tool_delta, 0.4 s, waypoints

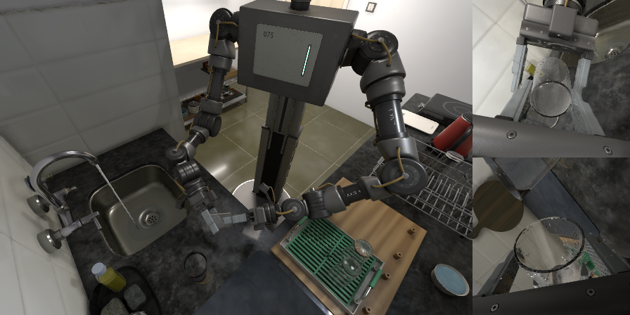R -41 653 321, 54 40 -74, 14 82 55, 89. L -6 639 339, -97 22 -8, 14 83 53, 52. Base. Camera 1637, 2 72 70, 100 -3 0

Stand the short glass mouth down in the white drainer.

R500501494500500500501 L500499500500500500490 B500500500
